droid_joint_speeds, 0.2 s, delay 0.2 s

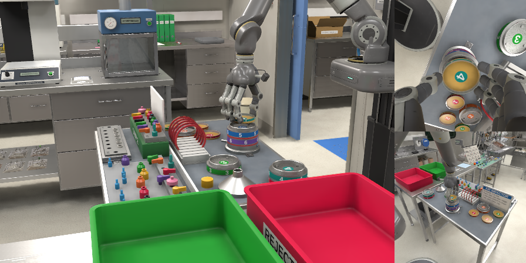R joints 30 37 44 116 -50 47 -4, 544 61 134, 2 2 -100, 87 49 3, 78, tips 0 -49 176, 30 44 178, 0 52 178, -30 43 178. Torso joints 884. Base. Camera 962 1497 539, -17 -94 -30, -98 18 -1

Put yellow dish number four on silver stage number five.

[0.00, 0.00, 0.00, 0.00, 0.00, 0.00, 0.00, 0.59, 0.000, 0.000, 0.000, 0.000, 0.000, 0.000, 0.000, 0.000, 0.000, 0.000, 0.000, 0.000, 0.000, 0.000, 0.000, 0.00]
